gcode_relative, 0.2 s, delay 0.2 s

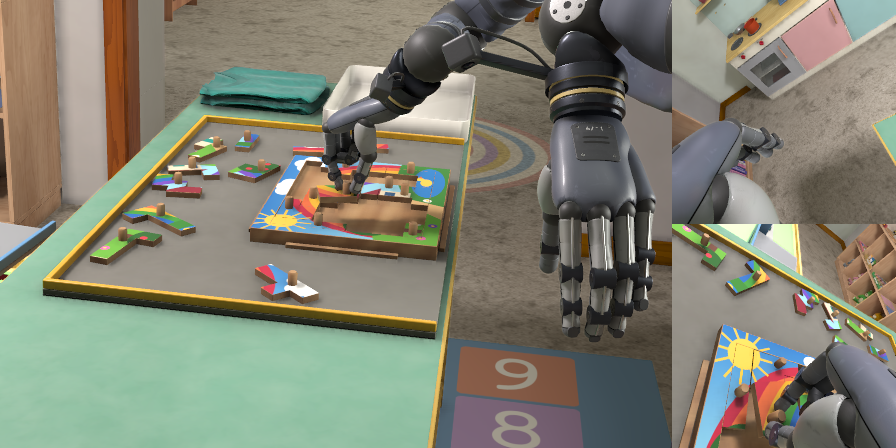R 395 -231 88, -1 -1 -100, 76 -65 0, 1, tips 15 35 124, 16 59 125, 6 43 70, -10 40 63, -21 39 57. L 359 430 231, 0 0 -100, -17 -99 0, 96, tips 15 12 123, 21 -106 124, 4 -106 125, -13 -107 122, -28 -104 102. Base. Camera 707 1185 595, -19 -91 -37, -98 19 5

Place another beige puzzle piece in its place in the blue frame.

T1 G91 G1 X1.0 Y-2.8 Z-5.6 A-0.3 B0.2 C-3.7 S0.0
